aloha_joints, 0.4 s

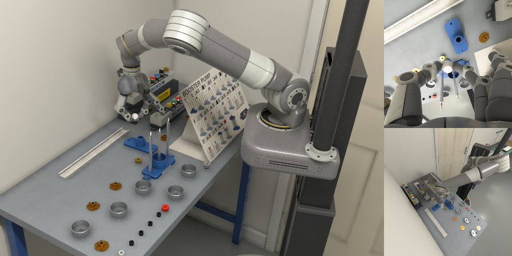R joints -36 56 -66 105 36 73 62, 574 -113 1039, -4 -3 -100, -71 -70 5, 23, tips 0 -25 175, 30 95 176, 0 21 178, -30 100 175. Torso joints 893. Base. Camera 139 1292 1903, 13 -84 -53, -98 -19 6
[-0.624, 0.974, -1.153, 1.835, 0.620, 1.274, 1.090, 0.15, 0.000, -0.025, 0.175, 0.030, 0.095, 0.176, 0.000, 0.021, 0.178, -0.030, 0.100, 0.175, 0.893, 0.000, 0.000, 0.000]

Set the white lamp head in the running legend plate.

[-0.376, 1.060, -1.125, 1.767, 0.693, 1.268, 1.051, 0.06, 0.000, -0.016, 0.173, 0.030, 0.095, 0.176, 0.000, 0.007, 0.173, -0.030, 0.100, 0.175, 0.893, 0.000, 0.000, 0.000]
